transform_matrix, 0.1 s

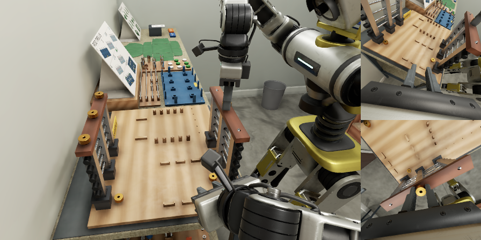R 351 63 1101, -1 1 -100, -30 -95 0, 24. L 443 280 1026, 13 -77 -63, -97 -24 10, 24. Base. Camera 538 584 1419, -10 -82 -57, -99 12 -1
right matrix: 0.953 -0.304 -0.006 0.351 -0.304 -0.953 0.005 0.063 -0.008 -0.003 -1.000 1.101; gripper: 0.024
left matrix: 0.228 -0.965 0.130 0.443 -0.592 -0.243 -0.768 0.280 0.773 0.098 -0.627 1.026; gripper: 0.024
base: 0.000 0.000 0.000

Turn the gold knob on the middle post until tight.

right matrix: 0.705 -0.709 -0.004 0.350 -0.709 -0.705 -0.001 0.063 -0.003 0.004 -1.000 1.101; gripper: 0.016
left matrix: 0.226 -0.965 0.131 0.443 -0.594 -0.243 -0.767 0.280 0.772 0.096 -0.628 1.026
